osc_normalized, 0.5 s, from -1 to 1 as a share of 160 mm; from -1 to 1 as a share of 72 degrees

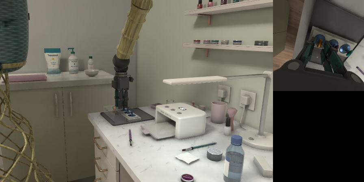R 616 -26 58, 0 0 -100, 4 -100 0, 27. Camera 126 -1118 394, 46 86 -22, 88 -47 1

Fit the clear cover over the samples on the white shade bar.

[-0.017, -0.013, 0.203, 0.000, 0.001, 0.035, 0.53]
